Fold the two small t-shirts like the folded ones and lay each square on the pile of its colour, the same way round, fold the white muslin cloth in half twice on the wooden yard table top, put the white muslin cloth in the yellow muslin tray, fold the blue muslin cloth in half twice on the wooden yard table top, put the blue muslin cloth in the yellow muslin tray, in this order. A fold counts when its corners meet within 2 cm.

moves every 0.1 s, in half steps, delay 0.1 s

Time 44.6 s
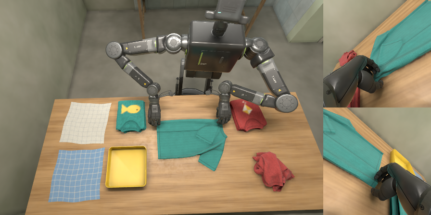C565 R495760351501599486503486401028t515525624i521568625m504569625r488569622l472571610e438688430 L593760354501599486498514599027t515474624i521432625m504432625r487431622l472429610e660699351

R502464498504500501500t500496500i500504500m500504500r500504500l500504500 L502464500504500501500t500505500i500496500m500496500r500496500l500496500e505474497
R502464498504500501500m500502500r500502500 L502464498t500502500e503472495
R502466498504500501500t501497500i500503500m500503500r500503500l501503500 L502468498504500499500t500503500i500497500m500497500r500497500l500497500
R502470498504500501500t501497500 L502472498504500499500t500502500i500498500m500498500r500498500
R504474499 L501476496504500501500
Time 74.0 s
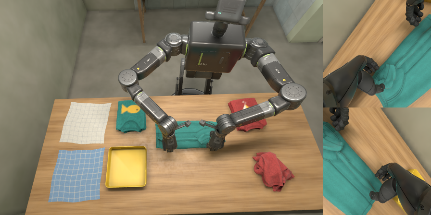C565 R515746316490591540523541412049t515515624i521578625m504579625r487579622l472581609e461684377 L571744316508591540519459589049t515485624i521422625m504421626r487421622l472419609e645669345

R504516501 L500518498500498500500
R500518502 L502518502
R501518504 L503520503
R501518504500502500500 L501520504
R501518506 L501518504
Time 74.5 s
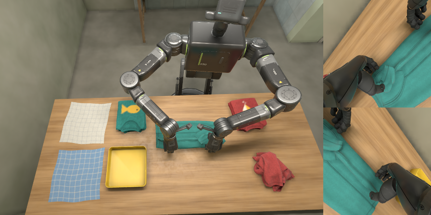C565 R516751316490591541522542412050t515514624i521579625m504579625r487579622l472581609e463686376 L570750316507591542516458589050t515485624i521421625m504420626r487420622l472418609e643673344

R501518506500500500500 L501516504
R501514506 L501514506
R501512506 L501512506
R501510506 L503512505
R501508506 L503510503
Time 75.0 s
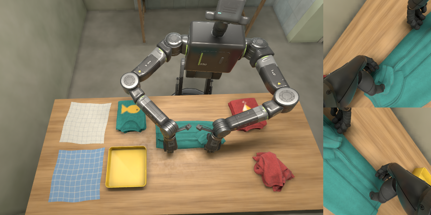C565 R516755317490591541522542412050t515514624i521579625m504579625r487579622l472581609e463689376 L570754317507591542516458589050t515485624i521421625m504420626r487420622l472418609e642676344

R503504503 Le496500499
L500500502
hold
hold
hold
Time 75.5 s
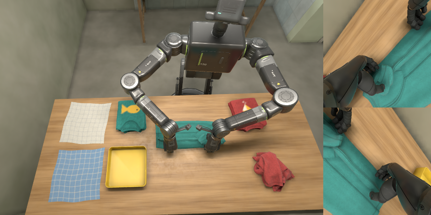C565 R516757317490591541522542412050t515514624i521579625m504579625r487579622l472581609e462690376 L570756317507591542516458589050t515485624i521421625m504420626r487420622l472418609e642676344

hold
hold
R502496502
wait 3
R501498506 L502498508
R502498508 L503498512
R500498510 L501498514
R501498512 L502498516
R501500512 L502500518
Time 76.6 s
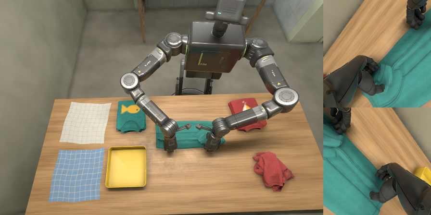C565 R516757318490591541522542412050t515514624i521579625m504579625r487579622l472581609e462689377 L570756319507591542517458589050t515485624i521421625m504420626r487420622l472418609e642676344

R501500514 L502500520
R502498516 L501500522
R502498516 L501498524
R502500516 L500498527
R502500520 L500500529e498492500
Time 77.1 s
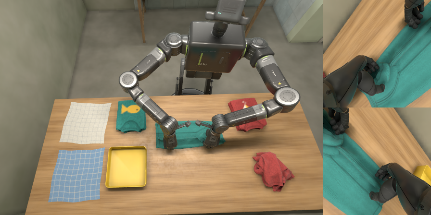C565 R516757321490591541522542412050t515514624i521579625m504579625r487579622l472581609e460690379 L569756324507591541516458589050t515485624i521421625m504420626r487420622l472418609e643675344

R500498520 L501500533
R501498522 L502498534
R501500522 L504500536
R501500522 L504500536m501501500
R501498520e492494508 L504500538
